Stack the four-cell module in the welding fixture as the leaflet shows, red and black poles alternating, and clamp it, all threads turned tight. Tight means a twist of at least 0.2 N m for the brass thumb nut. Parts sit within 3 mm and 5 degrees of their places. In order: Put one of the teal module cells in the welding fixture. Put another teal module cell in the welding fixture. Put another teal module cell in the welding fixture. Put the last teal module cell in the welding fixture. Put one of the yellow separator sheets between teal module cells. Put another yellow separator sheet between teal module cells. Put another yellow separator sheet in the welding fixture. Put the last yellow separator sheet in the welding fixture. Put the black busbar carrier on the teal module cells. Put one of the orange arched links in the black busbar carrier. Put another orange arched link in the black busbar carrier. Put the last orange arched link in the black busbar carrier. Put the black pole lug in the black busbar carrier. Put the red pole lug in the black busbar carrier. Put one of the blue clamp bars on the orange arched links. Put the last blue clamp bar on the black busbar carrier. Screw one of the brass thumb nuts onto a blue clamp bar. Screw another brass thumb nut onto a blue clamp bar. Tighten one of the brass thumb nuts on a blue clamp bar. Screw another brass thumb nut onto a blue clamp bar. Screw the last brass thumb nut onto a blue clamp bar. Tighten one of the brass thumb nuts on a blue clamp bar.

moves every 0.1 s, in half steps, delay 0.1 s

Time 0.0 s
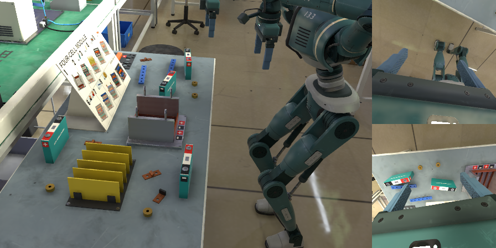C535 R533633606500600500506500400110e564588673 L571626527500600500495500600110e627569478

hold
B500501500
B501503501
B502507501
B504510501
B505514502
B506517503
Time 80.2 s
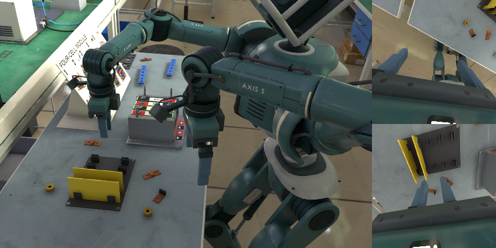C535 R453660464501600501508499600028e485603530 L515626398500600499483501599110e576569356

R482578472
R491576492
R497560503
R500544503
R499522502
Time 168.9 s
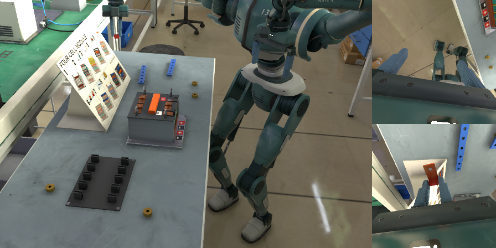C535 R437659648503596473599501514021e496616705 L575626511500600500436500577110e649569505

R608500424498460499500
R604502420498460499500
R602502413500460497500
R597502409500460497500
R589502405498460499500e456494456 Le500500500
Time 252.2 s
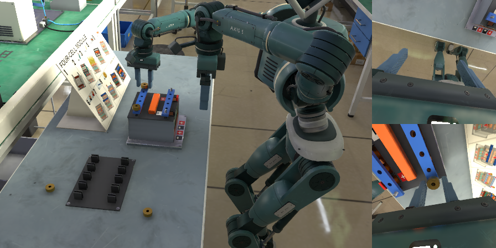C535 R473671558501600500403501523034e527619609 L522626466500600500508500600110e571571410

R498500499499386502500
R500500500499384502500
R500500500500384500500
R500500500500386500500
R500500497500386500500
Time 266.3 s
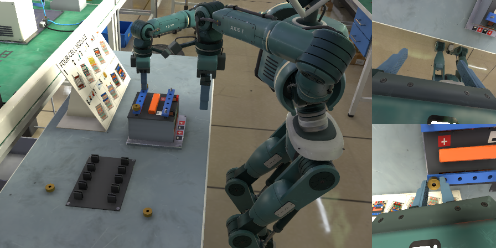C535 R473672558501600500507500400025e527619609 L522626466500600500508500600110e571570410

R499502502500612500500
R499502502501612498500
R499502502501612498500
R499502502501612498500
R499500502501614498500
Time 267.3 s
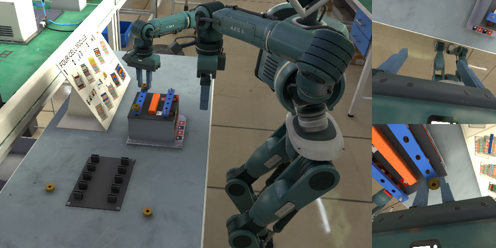C535 R473672558501600500412501547025e527620609 L522626466500600500508500600110e571570410

R499502502501612498500
R499502502501614498500
R500502503501614498500
R500500503501612498500e500492503
R500500503501608498500
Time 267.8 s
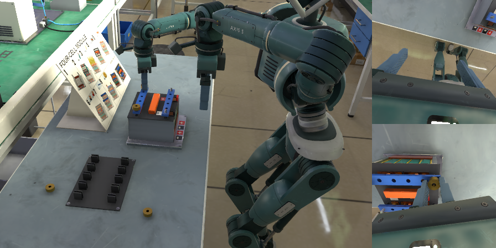C535 R473672558501600499494501600024e527621609 L522626466500600500508500600110e571570410

R500500503501592498500
R500500503503572497500
R500500503503562497500
R500500503501560498500
R502502501501560498500
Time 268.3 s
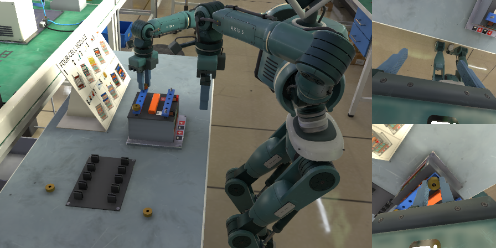C535 R473672558501600499563500578024e527620609 L522626466500600500508500600110e571571410

R502502501501560498500
R502502501503562497500
R502502501503560497500
R502500501503560497500
R500500500501560498500
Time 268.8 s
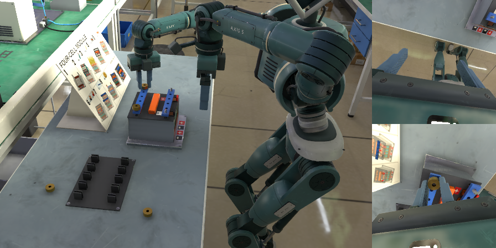C535 R473672558500600499594500534024e527620609 L522626466500600500508500600110e571571410

R500500500501560498500
R500502500501558498500
R500502500500546497500
R500502500500532497500
R500500500500524497500
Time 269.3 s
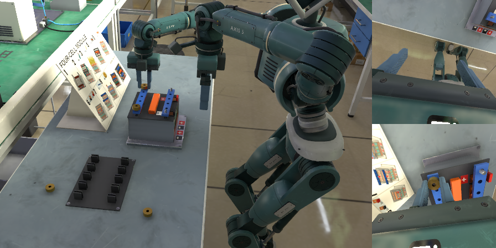C535 R473672558500600500599500488024e527621609 L522626466500600500508500600110e571571410

R500500500500492500500
hold
hold
hold
hold
R500500500500498500513
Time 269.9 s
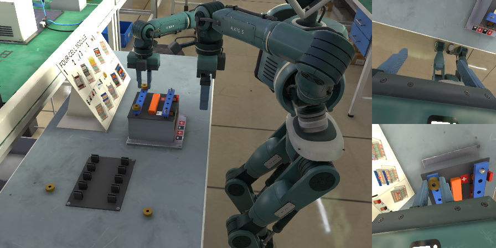C535 R473672558500600500599500489024e527621609 L522626466500600500508500600110e571571410

hold
hold
R500500500500498500500
R500488500
R498466499500498500500
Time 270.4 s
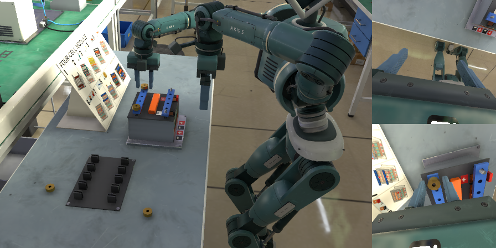C535 R473672558500600500600500490037e527621609 L522626466500600500508500600110e571571410

R499454492499484502505
R500456482499462502500
R499468473500442500500
R497482469500430500500
R497494466502424501500
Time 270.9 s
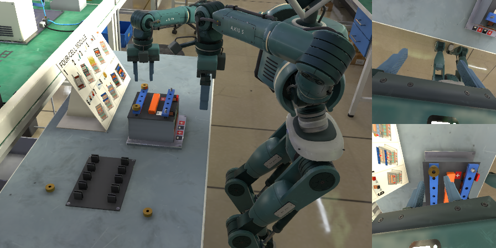C535 R473662553500600499598500521042e526616606 L522626466500600500508500600110e571571410

R497500466500422503500
R495502465499422502500
R495500465500422500500
R497500466500422500500
R497500466499424502500
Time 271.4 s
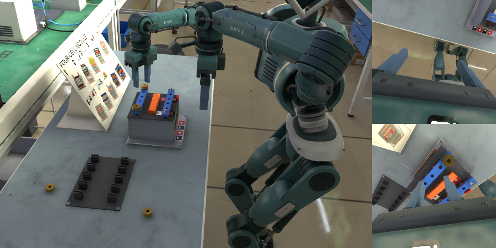C535 R472662544500600500560500580042e524615598 L522626466500600500508500600110e571571410

R497502466499424502500
R498500465500422500500
R497500466500422500500
R497500466499422502500
R497500466499424502500
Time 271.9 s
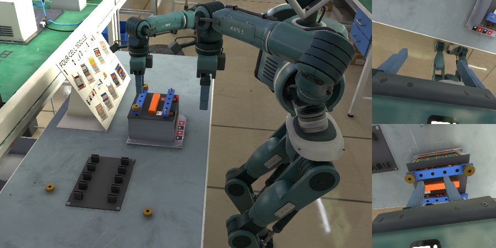C535 R471662535501600500493500600042e523614590 L522626466500600500508500600110e571571410

R497500466499424502500
R498500465500422500500
R497500466500422500500
R497504466499424502500
R497510466499424502500
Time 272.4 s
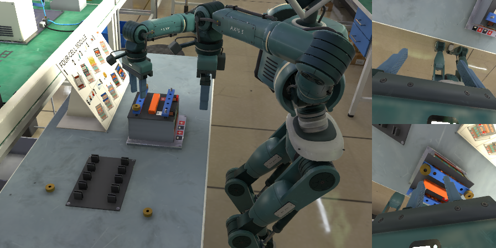C535 R470662526501600500430501572042e523614580 L522626466500600500508500600110e571571410

R497522469500434500500
R497538479500454500500
R499544489499472502500
R500540497
R500526500500498500500
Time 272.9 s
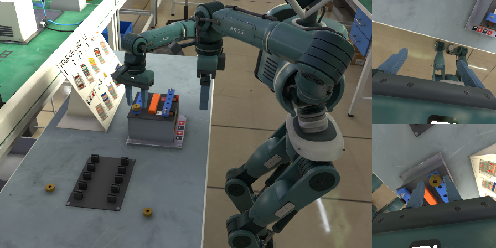C535 R470669520501600500406501535042e523617573 L522626466500600500508500600110e571571410

hold
hold
hold
hold
R496500502500524500460
R493500502502548501460
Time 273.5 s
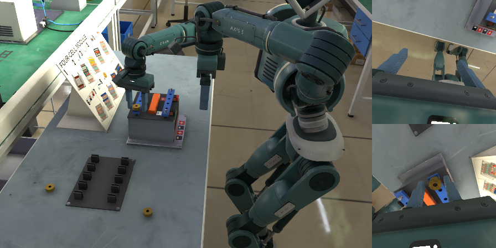C535 R470672521501600500407501536041e523619573 L522626466500600500508500600110e571571410

R496500502502560501463
R499500502501560498500
R499500502501560498500
R499500502500558500500
R499500502500546500500
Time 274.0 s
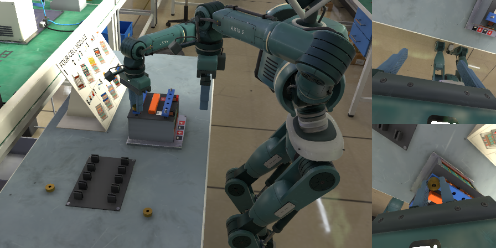C535 R469672521501600500437500578025e523619572 L522626466500600500508500600110e571571410

R499500502500530500500
R499500502500524500500
R499500502500522500500
R499500502501522498500
R499500502501522498500
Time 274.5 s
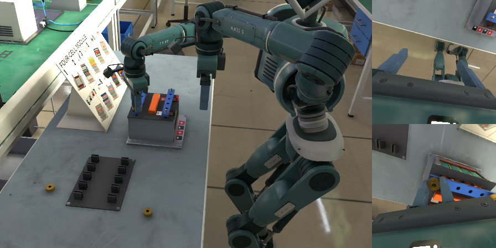C535 R469672521501600500459500591025e523619572 L522626466500600500508500600110e571571410

R499500502502522501500
R500500500500500500500
hold
hold
hold
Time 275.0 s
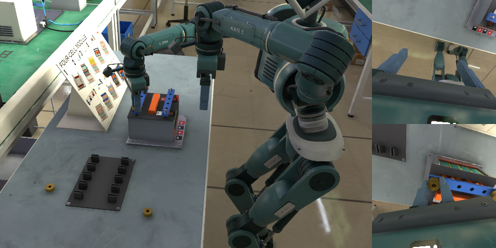C535 R469672521501600500464500593024e523619572 L522626466500600500508500600110e571571410

hold
R500500500500498500514
hold
hold
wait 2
R500488500
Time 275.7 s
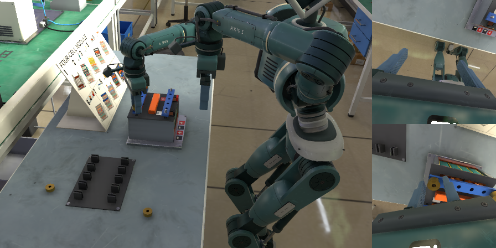C535 R469672521501600500464500593038e523619572 L522626466500600500508500600110e571571410

R500472500
R500452500
R500436500
R500434500
R503442500
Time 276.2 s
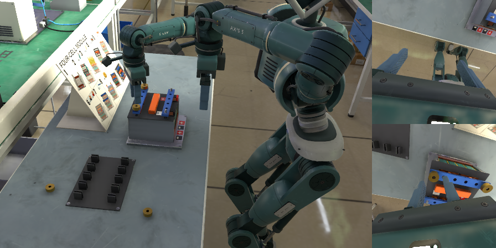C535 R469661521501600500464500593038e523614571 L522626466500600500508500600110e571571410

R503464500
R500484500
hold
hold
hold
B501502504
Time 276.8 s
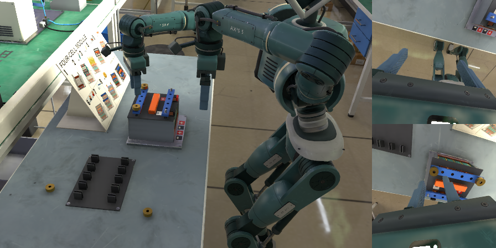C535 R469654521501600500464500593038e524609570 L522626466500600500508500600110e571571410

B505506513
B510511524
B514516536
B517521547
B520526556
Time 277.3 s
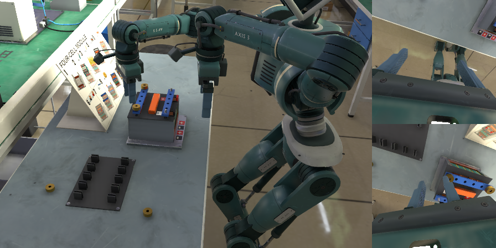C535 R466655508501600500458500591038e517609561 L522626457500600499501501600110e575571404

B524530564
B526533570
B527536576
B528538580
B529538581
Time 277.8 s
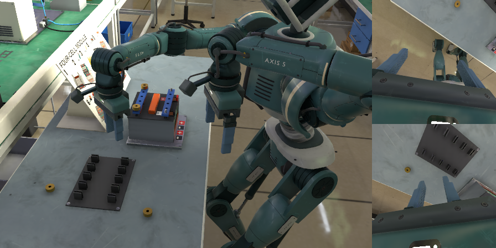C535 R461655453501600501435500576038e498609522 L529626418500600499475500597110e591571383

B529537579
B528536577
B526535574
B524532568
B522528561
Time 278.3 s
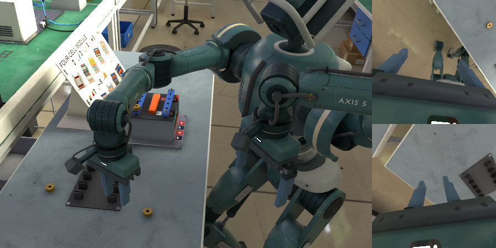C535 R473655395501600501416500555038e489609471 L547626381500600500448500586110e617571365

B519524553
B515519542
B512514531
B508509520
hold
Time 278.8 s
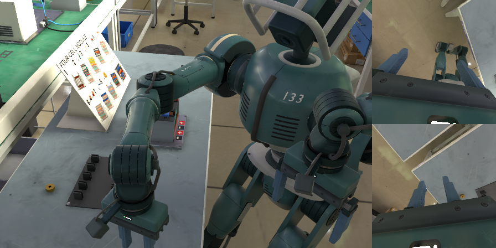C535 R487655364501600501409500540038e490609439 L563626363500600500435500576110e636571358

hold
hold
hold
hold
R487506515500490500506
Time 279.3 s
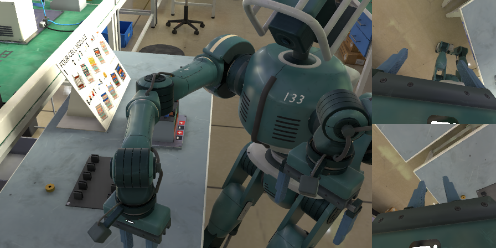C535 R487654363501600501408500540038e491609437 L563626362500600499435500576110e637571357

R471512535500480500500
R448520559500468500500
R433526574499456502500
R424530585499448502500
R422534591500446500500
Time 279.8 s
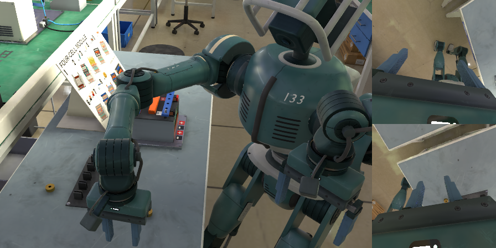C535 R475659377499600501401499514044e478612448 L563626362500600500435500576110e637571357

R422534594500446500500
R420534592500444500500
R420534592500444500500
R420534592500444500500
R422534594500446500500
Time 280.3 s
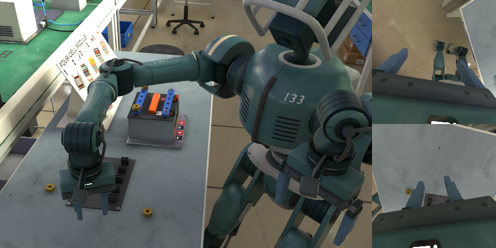C535 R455669401499600500407500464044e463618473 L563626362500600500435500576110e637571357

R422534594500446500500
R420536592500444500500
R422534591500444500500
R419534594502444501500
R420534592502444501500
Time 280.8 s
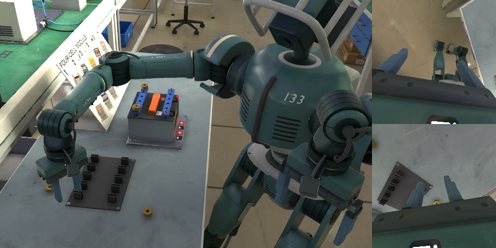C535 R436677423500600500432500426044e458622495 L563626362500600500435500576110e637571357

R423534592500444500500
R424534591500446500500
R431534583500450500500
R441536571500456500500
R455538554500468500500
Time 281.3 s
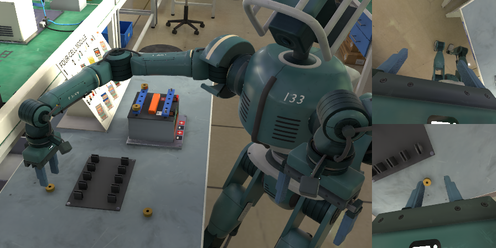C535 R414687449501600500479500402044e459625508 L563626362500600499435500576110e637571357

R466542537502476501500
R481540520502486501500
R494532508
R499518502
hold
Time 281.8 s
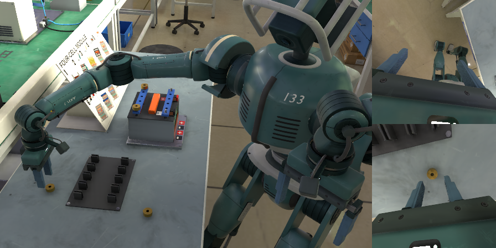C535 R408696456500600500494500400044e459628508 L563626362500600499435500576110e637571357

hold
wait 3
R500500503
hold
hold
hold
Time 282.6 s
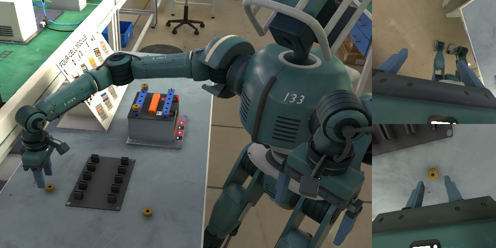C535 R408696456500600500493500400044e459629509 L563626362500600499435500576110e637571357

R507514501499502502500
R513526500499506502500
R512532502
R506532499500504500500
R503528500
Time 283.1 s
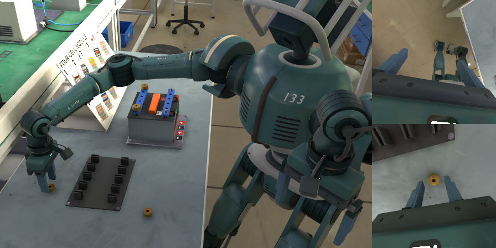C535 R410702456500600500491500400044e460630510 L563626362500600499435500576110e637571357

R500520500
R500510500
R500504500
hold
R500500500500500500460
R500500500500500500460
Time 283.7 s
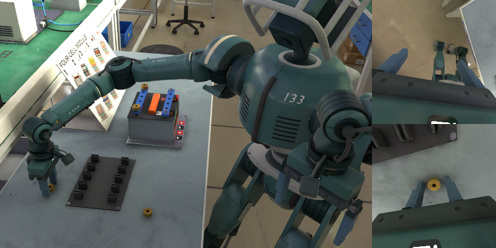C535 R410705456500600500490500401044e460632509 L563626362500600499435500576110e637571357

R500500500500500500460
R500500500500500500465
hold
hold
R500488500
R500468500
